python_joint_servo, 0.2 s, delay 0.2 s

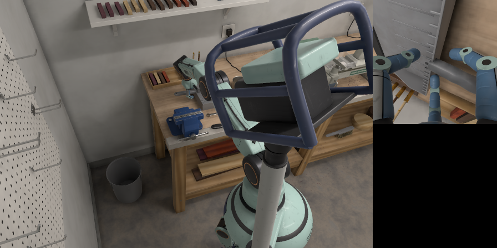R joints 40 67 43 -21 56 -55, 482 -545 866, -11 -39 -92, 88 39 -27, 53, tips 0 -34 146, 30 17 147, -30 17 146. Torso joints 287. Camera -23 635 1935, 29 -63 -72, -90 -44 1
arm.servo_j([0.699, 1.165, 0.757, -0.361, 0.986, -0.964])
arm.gripper.move(0.053)
arm.move_thumb(0.000, -0.034, 0.146)
arm.move_index(0.030, 0.017, 0.147)
arm.move_middle(-0.030, 0.017, 0.146)
torso.move(0.287)

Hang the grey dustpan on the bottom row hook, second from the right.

arm.servo_j([0.698, 1.195, 0.723, -0.360, 0.990, -0.965])
arm.move_thumb(0.000, -0.035, 0.147)
arm.move_middle(-0.030, 0.017, 0.147)
